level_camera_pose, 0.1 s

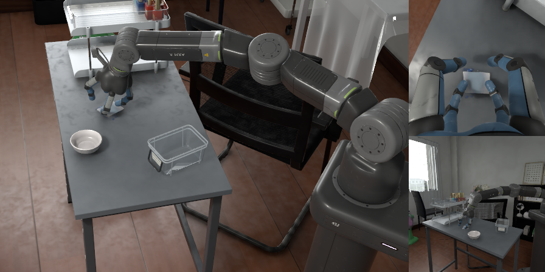R -214 1035 1375, -31 91 26, 95 29 10, 58, tips 0 -37 147, 37 0 147, 0 36 146, -38 -1 147. Camera 1061, 5 64 77, 100 -7 0
R446759594469591526595529510058t500500500i500500500m500500500r500500500

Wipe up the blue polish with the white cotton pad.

R445759591469591527595529510062m500504501r500505501
